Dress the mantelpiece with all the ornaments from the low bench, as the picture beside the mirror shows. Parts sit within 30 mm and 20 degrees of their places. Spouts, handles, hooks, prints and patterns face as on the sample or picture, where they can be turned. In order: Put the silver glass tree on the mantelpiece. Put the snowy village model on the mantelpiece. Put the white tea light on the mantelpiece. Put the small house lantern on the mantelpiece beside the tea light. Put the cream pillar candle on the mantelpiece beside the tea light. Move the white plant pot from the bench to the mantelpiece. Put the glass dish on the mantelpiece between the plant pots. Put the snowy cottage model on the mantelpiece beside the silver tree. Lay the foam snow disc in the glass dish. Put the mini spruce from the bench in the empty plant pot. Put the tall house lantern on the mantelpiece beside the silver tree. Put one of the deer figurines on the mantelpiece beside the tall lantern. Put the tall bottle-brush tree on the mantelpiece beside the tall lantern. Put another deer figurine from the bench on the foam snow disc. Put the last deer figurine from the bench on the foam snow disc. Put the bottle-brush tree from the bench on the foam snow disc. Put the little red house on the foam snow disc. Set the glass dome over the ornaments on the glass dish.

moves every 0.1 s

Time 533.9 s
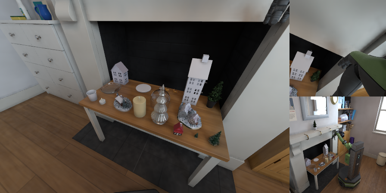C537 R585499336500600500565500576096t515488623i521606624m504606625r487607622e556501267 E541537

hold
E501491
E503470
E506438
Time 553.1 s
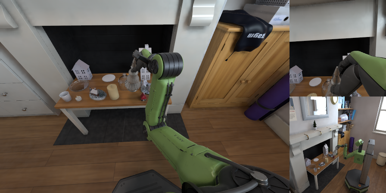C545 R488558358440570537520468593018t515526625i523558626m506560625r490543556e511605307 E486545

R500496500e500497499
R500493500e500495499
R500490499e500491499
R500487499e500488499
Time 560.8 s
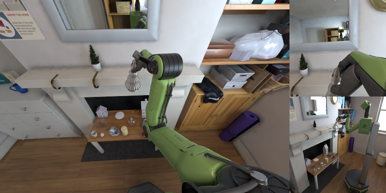C545 R488558358440570537520468593018t515526625i525557626m506560625r490543556e511605306 E486545

hold
hold
hold
hold
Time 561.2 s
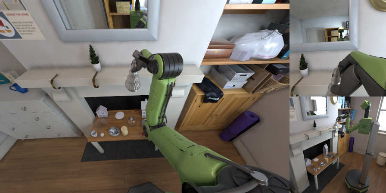C545 R488558358440570537520468593018t515526625i525557626m506560625r490543556e511605307 E486545

R507497509499503500500
R516495521498507499500t504525492
R525493531496510499500
R531492536494512499500
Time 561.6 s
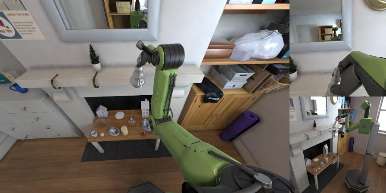C545 R496556369445573540530472591018t516526625i525557626m506560625r490543556e518601312 E486545

R534490538494513499500
R534489539494512498500
R533490541494511498500
R533491542495511499500
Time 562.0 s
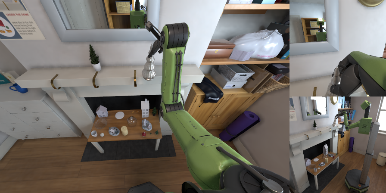C545 R511552387454579541545481587018t516526625i525557626m506560625r490543556e530591321 E486545

R532493543495509499500
R531494544495508499500
R529496544495506499500
R526497543496505499500
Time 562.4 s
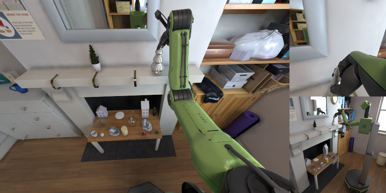C545 R524551406460583539554487583018t516526625i525557626m506560625r490543556e537578327 E486545

R524498539497504499500
R522499537497503500500
R519501534497502500500
R517502530497501500500
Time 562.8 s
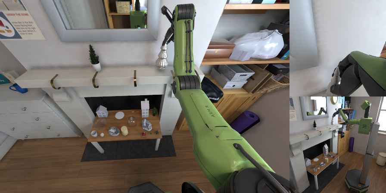C545 R533551422462585535558492581018t516526625i525557626m506560625r490543556e541565330 E486545

R515503525498501500500
R512503520499500500500
R508509514499500500500
R504515508500501500500
